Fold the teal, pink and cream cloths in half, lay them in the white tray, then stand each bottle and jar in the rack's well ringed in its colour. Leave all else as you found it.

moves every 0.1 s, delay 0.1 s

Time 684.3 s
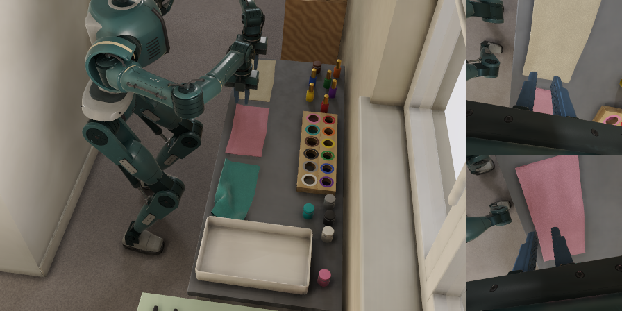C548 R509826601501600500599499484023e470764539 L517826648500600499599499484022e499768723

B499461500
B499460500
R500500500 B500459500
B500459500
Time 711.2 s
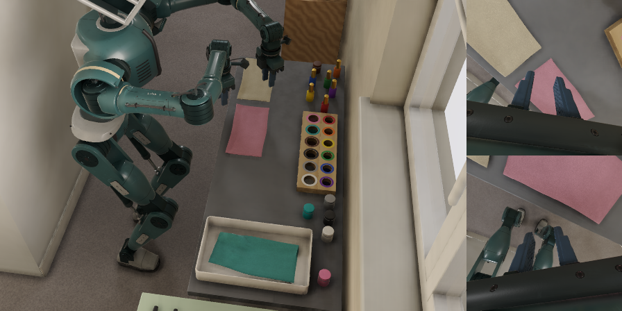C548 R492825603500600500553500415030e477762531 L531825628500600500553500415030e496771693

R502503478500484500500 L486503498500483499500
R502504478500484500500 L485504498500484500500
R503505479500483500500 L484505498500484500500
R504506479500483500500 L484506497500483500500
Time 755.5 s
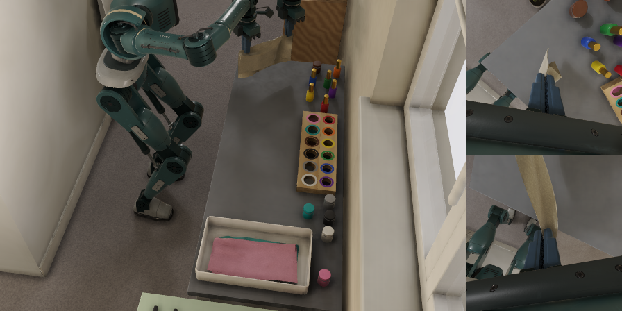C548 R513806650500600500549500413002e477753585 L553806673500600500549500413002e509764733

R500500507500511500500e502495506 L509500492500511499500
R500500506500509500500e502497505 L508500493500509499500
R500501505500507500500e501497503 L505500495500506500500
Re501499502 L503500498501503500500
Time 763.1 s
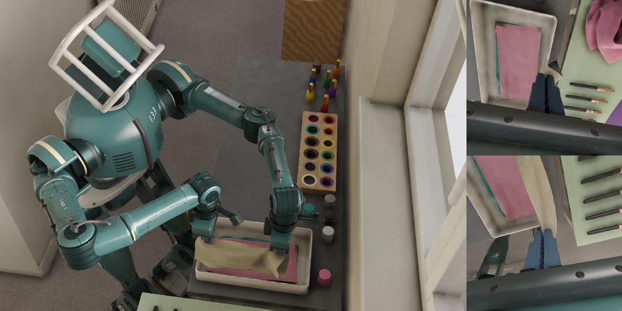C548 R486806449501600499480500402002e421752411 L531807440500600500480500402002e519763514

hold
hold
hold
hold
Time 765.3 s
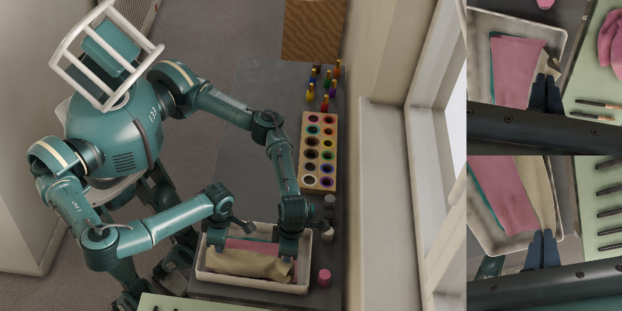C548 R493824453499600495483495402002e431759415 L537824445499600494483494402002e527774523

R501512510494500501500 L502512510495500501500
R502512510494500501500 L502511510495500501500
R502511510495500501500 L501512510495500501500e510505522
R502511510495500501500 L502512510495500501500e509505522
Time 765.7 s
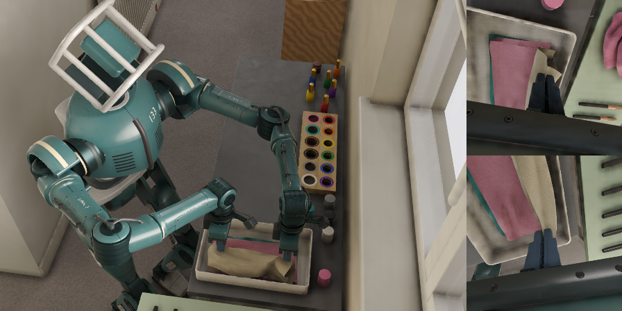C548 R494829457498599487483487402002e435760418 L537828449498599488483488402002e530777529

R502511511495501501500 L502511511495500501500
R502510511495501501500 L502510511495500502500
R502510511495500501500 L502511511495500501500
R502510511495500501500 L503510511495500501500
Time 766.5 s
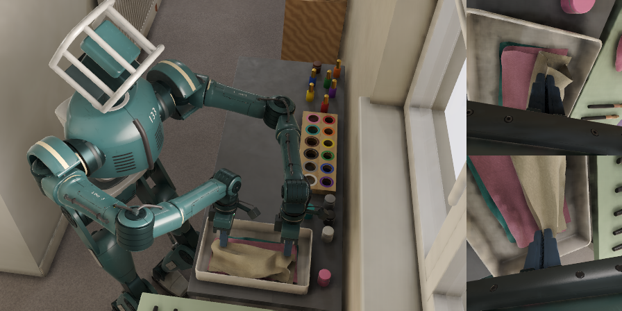C548 R495838467495596472483472406002e447763431 L539838459495596472484472405002e536784549

R502509512495500501500 L502510512495500501500
R502509512495500501500 L502509513495500501500
R502508512495500501500 L502508513495500501500
R502508513495500501500 L503508512495501501500
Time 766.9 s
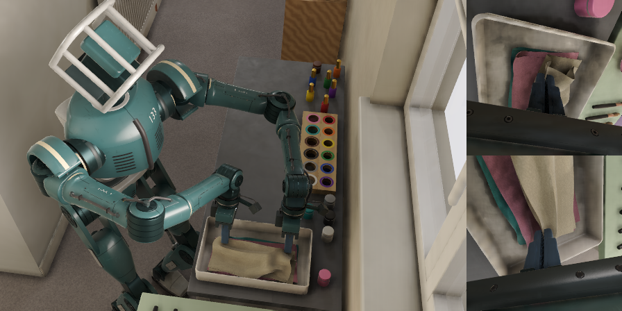C548 R496841471494594466483466408002e451765436 L540841464494594466484466407002e537787556

R503508513496500501500 L503509512495501501500
R502508512496500501500 L502509512496500501500
R502507509496500500500 L501507510497500500500
R501505507497500500500 L501504507497500500500
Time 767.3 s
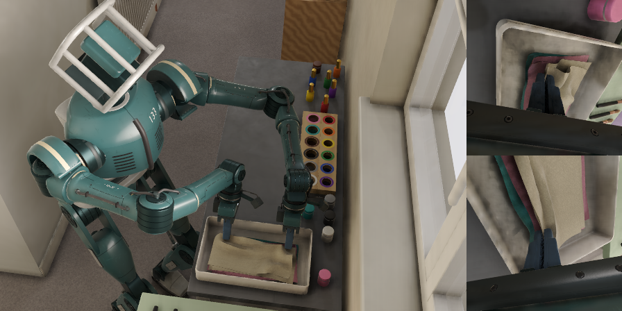C548 R497845477493591460484459410002e456767445 L541845469493591460484459410002e536790566

R501503504 L501502504
hold
R500500500 L500500500
hold
hold
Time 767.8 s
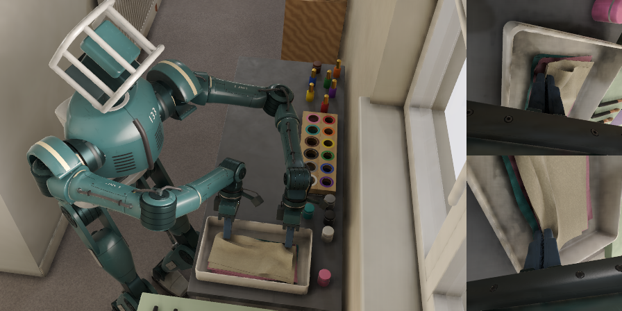C548 R497846478493591459484458411002e457768446 L541846470493591459484458411002e536790567

hold
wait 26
R500500500500500500518 L500500500500500500518
hold
hold
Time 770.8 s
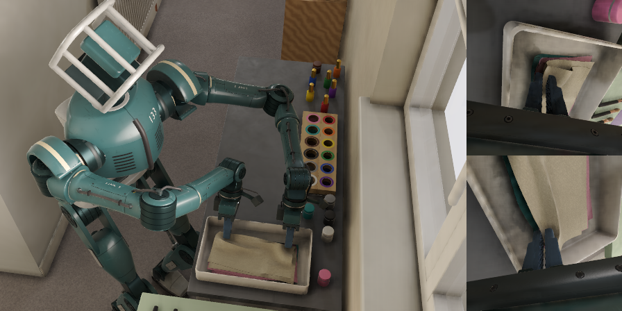C548 R497846478493591459484458411014e457768446 L541846470493591459484458411016e536790567

hold
hold
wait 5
R501496504 L501496504
R501491509501499500500 L502490509501500500500
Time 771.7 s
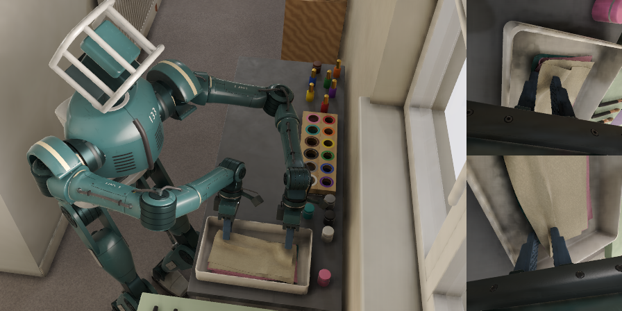C548 R497846478493591459484458411020e457768446 L541846470493591459484458411020e536790567

R502483512504499499500 L502483512504500499500
R502478512508500499500 L502478512508499499500
R501475509511500498500 L501476509512499498500
R500476505513499498500 L500475506513500498500
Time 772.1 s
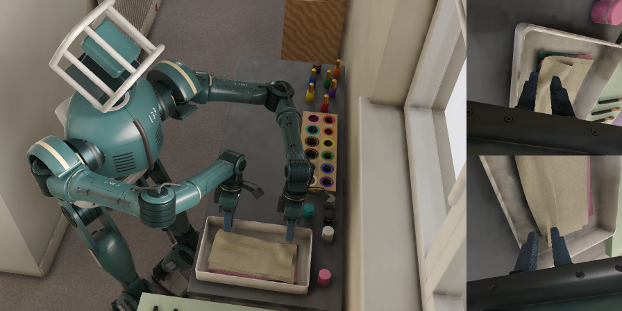C548 R498838483494594466484466407020e455764444 L542838475494594466484465408020e537785568

R498479500514498498500 L498479502514499498500
R496483495514497498500 L496482499514497498500e501483475
R494484492513497498500 L494484497514496498500e500483471
R494486492513497498500 L495485497513496498500
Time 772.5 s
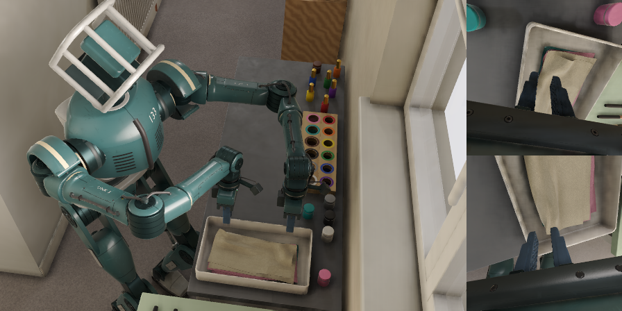C548 R497829482498599485486485402020e448762433 L541829476498599485486485402020e538778558

R495489493511497499500 L496488497511497499500
R496491494508498499500 L497490498508498499500
R498495498504499500500 L498495499
hold
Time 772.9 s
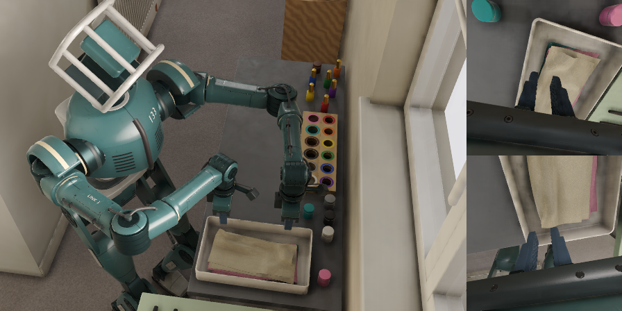C548 R495825479500600499489500401020e443763426 L539824475500600499489499401020e537775550

L500500500501500500500
R500500500500500500500
L500500500500500500500
L500500500
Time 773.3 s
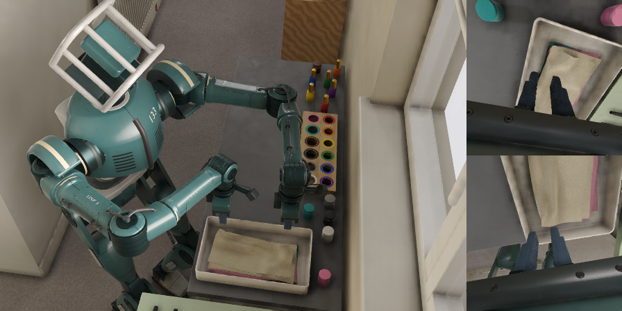C548 R495824480500600500490500401020e443763426 L539824475500600500490500401020e537774550

B500502503
B500507507
B499512513
B499516518
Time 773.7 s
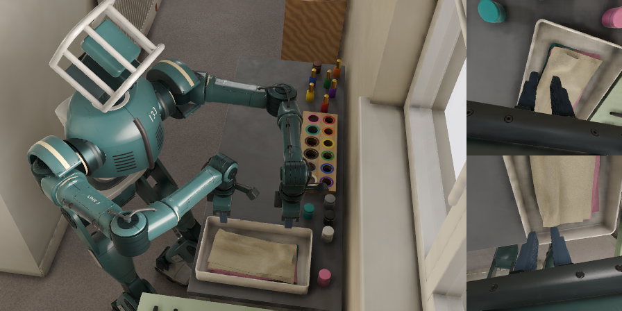C548 R496824481500600500491500400020e445763427 L540824476500600500490500400020e538775552

B499520523
B498524528
B498528532
B498531536
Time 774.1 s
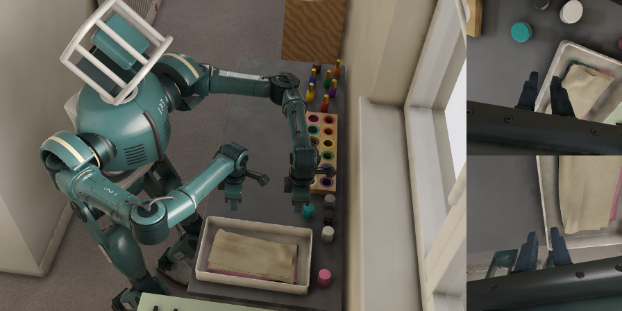C548 R505825495500600500498500400020e460763439 L550824494500600500498500400020e542775572

B497533539
B497535541
B497537543
B497538544
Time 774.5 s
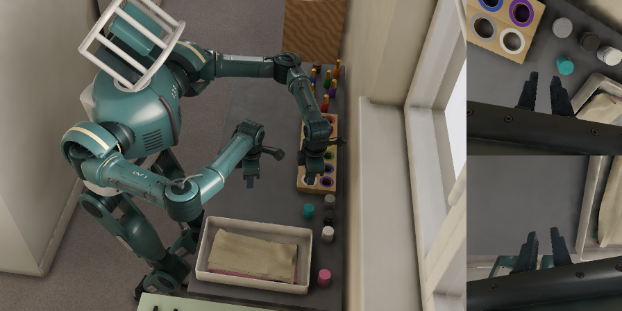C548 R517824518500600500510500400020e479763458 L561824522500600500510500400020e544775599

B496538544
B497538544
B497537543
B497535541
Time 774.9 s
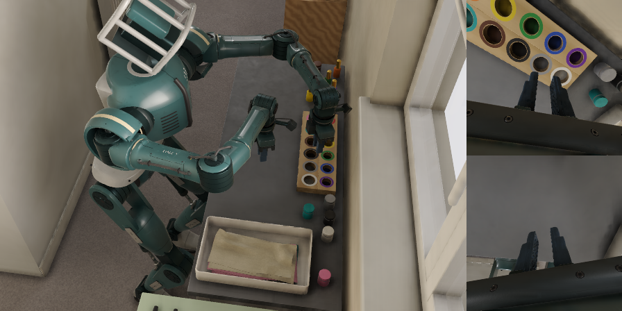C548 R527824545500600500523500403020e497763480 L570824555500600500523500403020e543775629

B497534540
B497532537
B498529533
B498525529
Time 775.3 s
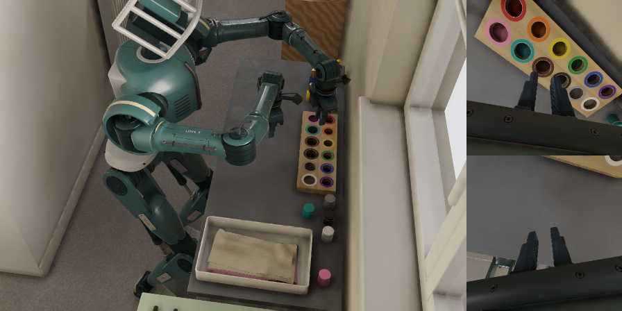C548 R532824570500600500534500406020e510763501 L574824585500600500534500406020e539775654

B499521525
B499517520
B499513515
B500508510
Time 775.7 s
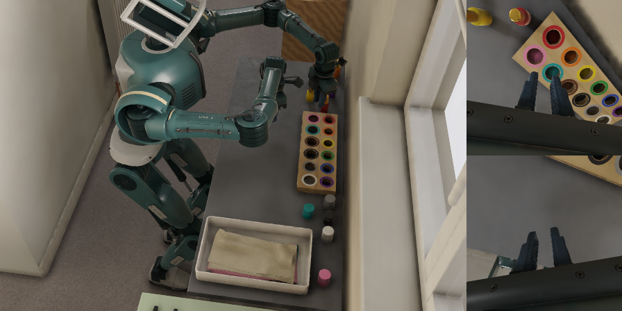C548 R534824585500600500540500409020e516763513 L575824603500600500540500408020e535775668

hold
hold
hold
hold
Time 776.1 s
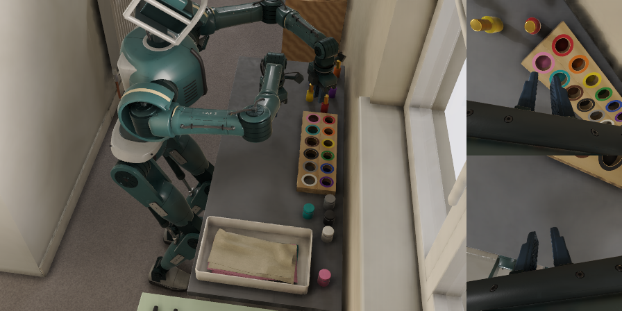C548 R535824587500600500541500409020e517763514 L575824605500600500541500409020e535775669

hold
hold
hold
R500500496500496500530 L498499504500496500530
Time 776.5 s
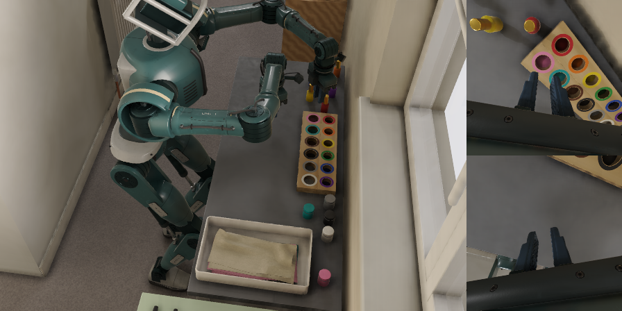C548 R535824587500600500541500409020e517763514 L575824605500600500541500409020e535775669

R500500492499492500500 L497499508499492500500
R499499487499488501500 L495498513499487501500
R499499484499485501500 L493498517498483501500
R499499481498483501500 L492498519498482501500
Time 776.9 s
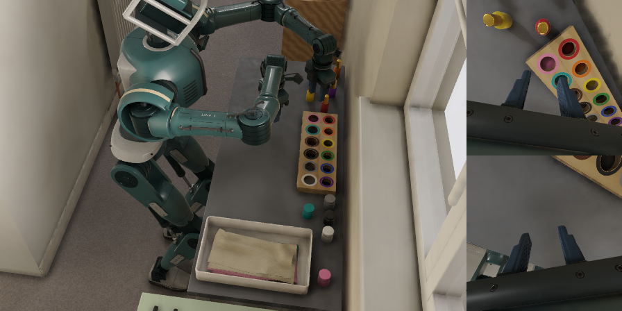C548 R534824582500600499556499417050e516763510 L573824611500600498557499418049e533775675

R499500481498483501500 L492498519499482501500
R500500481498483501500 L492497519499481502500
R500499481498483502500 L492497518498481502500
R499499482498483502500 L493497518498481501500
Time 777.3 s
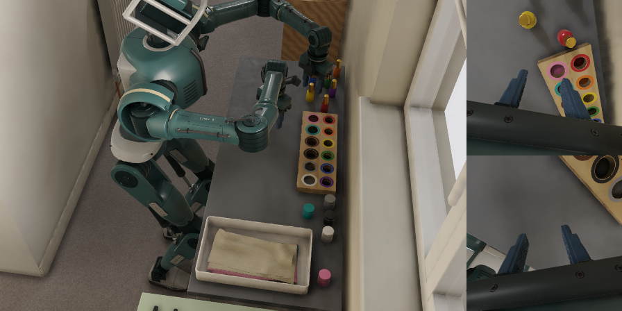C548 R534824575499600496573498432050e515763506 L570823618499600496575499434050e530775681

R499499482499483501500 L493498518499482501500
R500500481499483501500 L493497519499482501500
R500500481498483501500 L493497519498482501500
R500500482498483501500 L493498519498481501500e486496518
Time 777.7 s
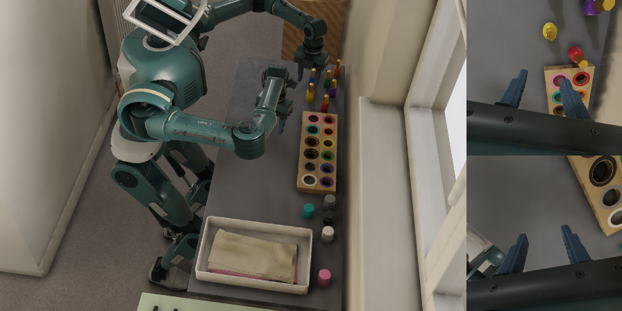C548 R534824566498600493589499455050e512763498 L567821626499600493591498460050e523775690

R500500482498483501500 L493499519499481502500
R500500481498483501500 L494499518499482501500
R501500481498483501500 L495499519498482501500
R501500482498483501500 L496499519498482501500
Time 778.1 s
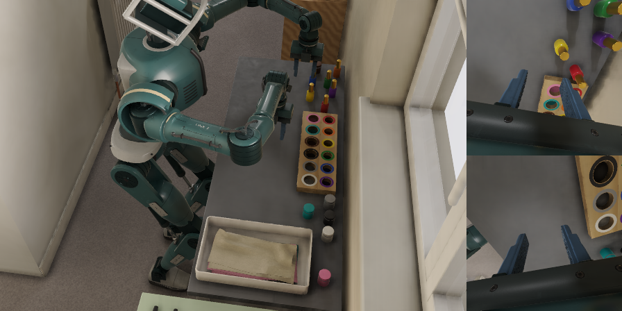C548 R534824558499600491598499479050e509763493 L564821634500600490599499486050e517775697

R501501481498483501500 L496500519498481500500
R502502480497484500500 L497501518497482499500
R502502480496484499500 L498501518497482499500
R502501480496483498500 L498501518497482498500
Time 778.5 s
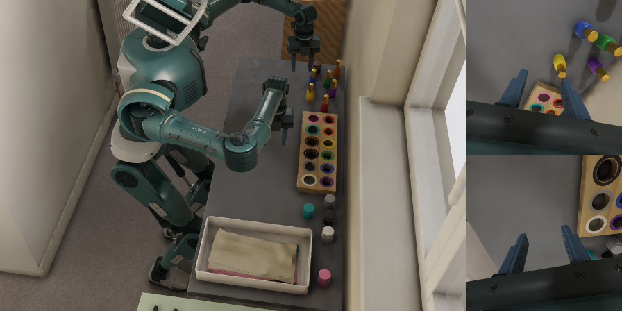C548 R535825550502599487600499504050e506763488 L563821642503599487599499513050e510775704

R502501480496483498500 L499501518497482498500
R503502481496484498500 L499501518496482498500
R503503481496484499500 L500502518496482498500
R503503481496483499500 L500503518497482497500
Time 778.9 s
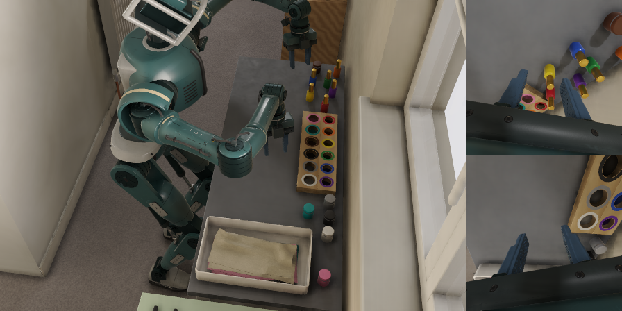C548 R536825541508598482596497528050e502763482 L563821650510598483592497540050e501775709

R504502481496483498500e489496487 L500503518497482498500
R504502481496483498500e488497486 L500503519496482498500
R504503481496484498500e488498487 L501503519496482498500
R504503482496484498500 L502503518497482498500
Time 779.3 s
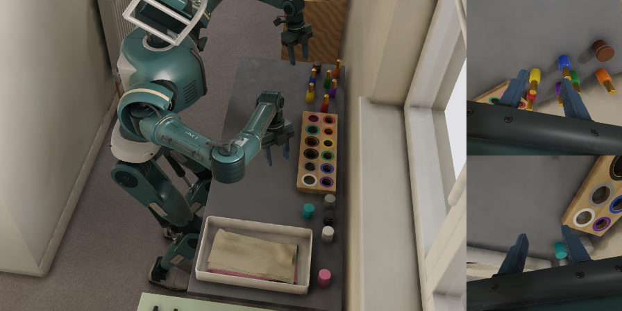C548 R537826533516597480586497551050e497762477 L563823658518597482578497563050e493774713

R505503482496483498500 L502503517497482498500
R505503483496483499500 L503504516497482497500
R505504483496484499500 L504505515497481497500
R505504484497484498500 L504505514496482498500
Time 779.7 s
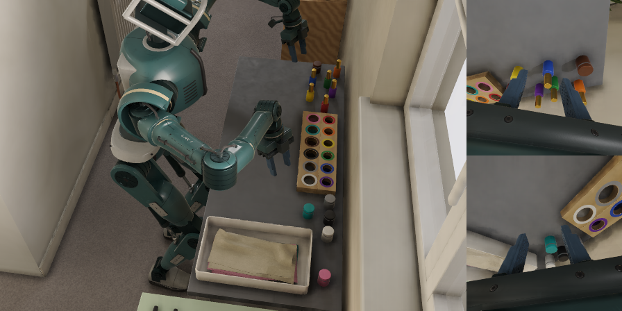C548 R539828527522595479572498569050e493762473 L564824664526595483561498579050e488774715

R506504483497483498500 L505505513497482498500
R508505481497483497500 L507507515498482497500
R511507479497484496500 L510509516499482496500
R512508478498485496500 L513510515499482496500
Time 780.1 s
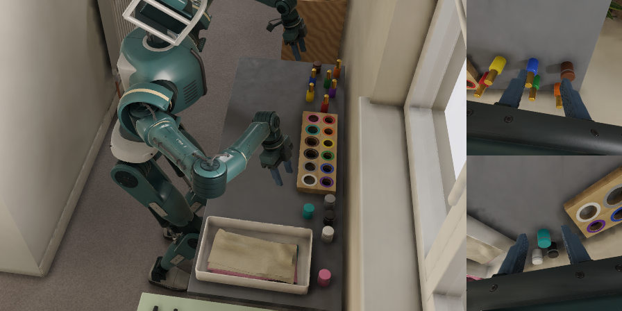C548 R543830518532593482551499586050e485764466 L567827671534593488534499594050e484773717

R513509479499484496500 L515511513499482495500
R514509480499484496500 L516512510500482495500
R515509481498484496500 L517513509500482496500
R516509481498484496500 L518513508500482496500
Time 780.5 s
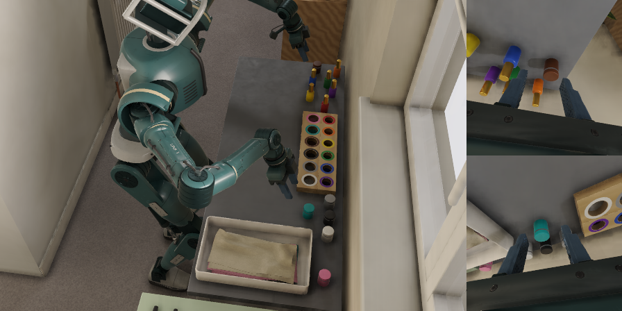C548 R549834509540591489529499596050e477767461 L574832675542591497508499600050e487775716

R515510481498485496500 L518513508500482496500
R511508485499488496500 L514511506500486496500
R508505489500491497500 L510507505500490497500
R505502494500495498500 L505503503500494498500
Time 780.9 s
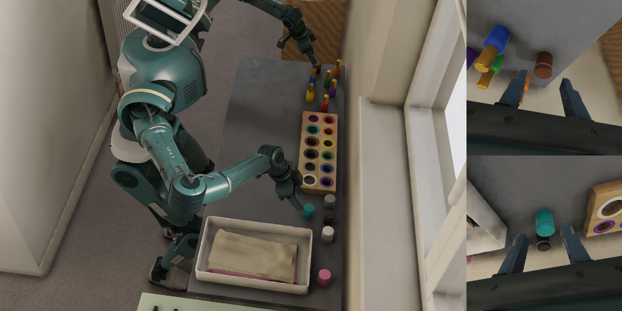C548 R554837502546588495511500599050e472769459 L580837678546588506487500599050e492777714

hold
hold
hold
R502502501
R504504502
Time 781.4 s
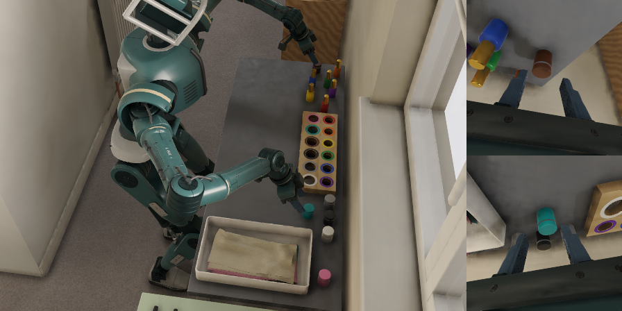C548 R555838502547588496509500600050e472769459 L581837678547588507485500599050e492777714

R506507502500500501500e510498505
R508510501
R509510501
R508511501
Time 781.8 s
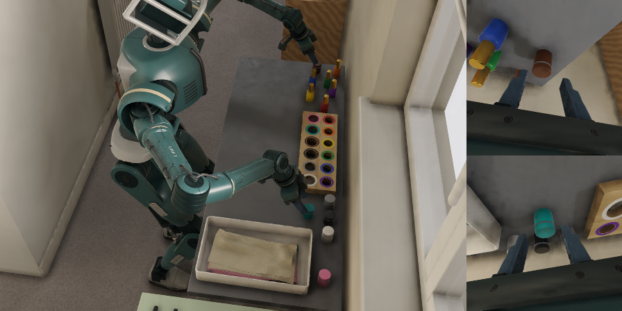C548 R558842503546589496509500600050e476770460 L581837678547588507485500599050e492777714

R507511501
R507511500
R505509500
R503507500
